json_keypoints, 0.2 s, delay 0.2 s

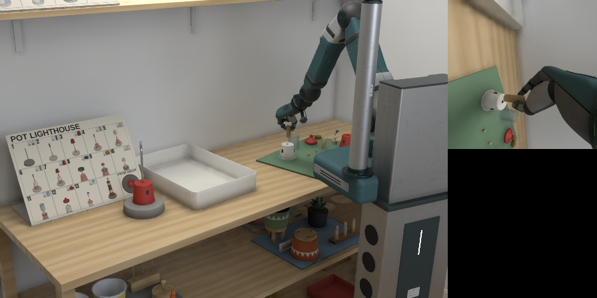R 592 13 156, 35 -43 -83, 78 63 0, 5, tips 16 33 124, 15 61 125, 6 45 63. Base. Camera -1275 1140 833, 86 -39 -33, -41 -91 0
{"arm": {"points": [549.6, 64.5, 255.9, 581.9, 5.4, 155.8, 601.3, 21.2, 155.8], "thumb": [15.8, 33.1, 124.3], "index": [15.4, 60.9, 125.4], "middle": [6.3, 45.2, 62.7]}, "base": [0.0, 0.0, 0.000]}

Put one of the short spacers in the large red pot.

{"arm": {"points": [514.4, 151.5, 279.7, 558.1, 101.6, 179.2, 571.1, 116.8, 179.3], "thumb": [17.0, 41.8, 122.0], "index": [16.3, 52.9, 122.6], "middle": [6.2, 45.2, 62.6]}, "base": [0.2, 0.0, 0.000]}
